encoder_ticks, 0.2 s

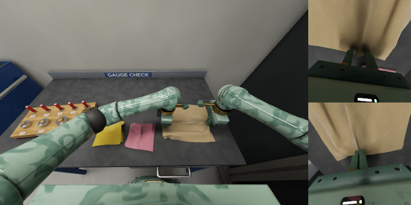R joints 45 57 -51 117 101 -115 1, 402 -287 849, -1 1 -100, 100 -7 -1, 2. L joints 62 0 -75 86 95 -122 25, 412 -60 834, 0 0 -100, -100 8 0, 33. Torso joints 314. Base. Head 0 52. Camera 150 0 1343, 62 0 -79, 0 -100 0
2555,2698,1465,3381,3198,745,2064,2,2752,2053,1191,3023,3123,656,2332,33,314,0,0,2048,2047,2639

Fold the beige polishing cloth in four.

2556,2698,1465,3381,3199,744,2064,2,2748,2054,1190,3022,3119,659,2329,21,314,0,0,2048,2047,2638
